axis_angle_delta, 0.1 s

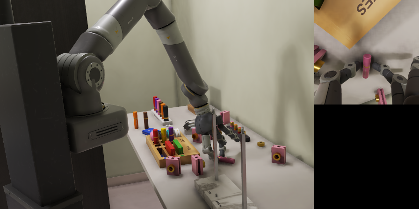R 592 -50 26, 11 -27 -96, 97 23 5, 30, tips 0 -28 176, 30 122 159, 0 26 178, -30 125 157. Base. Camera -485 -940 593, 64 73 -24, 73 -67 -8

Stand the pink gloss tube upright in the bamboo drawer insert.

position: -0.2 0.7 -0.1; rotation: -0.99 -0.16 -0.01 3.9; gripper: 3.1; thumb: 0.0 -0.1 0.1; index: 0.0 0.3 -0.3; middle: 0.0 0.0 0.0; ring: 0.0 0.0 0.0
base: 0.0 0.0 0.0
